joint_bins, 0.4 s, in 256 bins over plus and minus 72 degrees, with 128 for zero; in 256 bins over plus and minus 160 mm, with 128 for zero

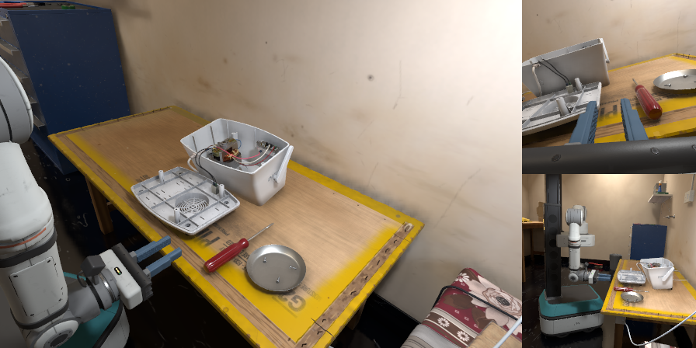R joints 108 90 104 101 94 -3, 148 -442 59, 87 -49 2, -48 -86 -18, 28. Torso joints 368. Base. Camera -262 -711 528, 83 18 -52, 23 -97 4

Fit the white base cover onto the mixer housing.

122 132 154 129 135 132 66 128 128 128 128
